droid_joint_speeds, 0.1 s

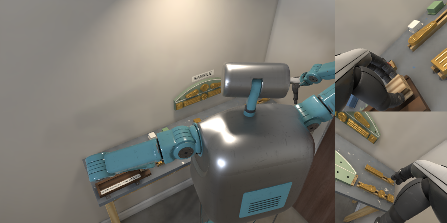R joints 13 133 -33 129 87 -17 40, 369 -431 299, 0 0 -100, 100 0 0, 96, tips 15 -12 123, 21 106 124, 4 106 125. L joints 3 83 -56 129 -13 -55 106, 319 383 51, 12 3 -99, -96 -26 -13, 30, tips 15 -25 124, 24 -70 125, 6 -70 125. Torso joints 386. Base. Camera -561 404 1151, 75 -14 -65, -23 -97 -4

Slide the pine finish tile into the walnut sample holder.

[0.00, 0.00, 0.00, 0.00, 0.00, 0.00, 0.00, 0.00, 0.000, 0.000, 0.000, 0.000, 0.000, 0.000, 0.000, 0.000, 0.000, -0.05, -0.08, -0.04, -0.06, -0.16, -0.03, 0.00, 0.85, 0.000, -0.010, -0.005, -0.009, 0.012, -0.003, 0.000, 0.000, 0.000, 0.000, 0.000, 0.000, 0.00]
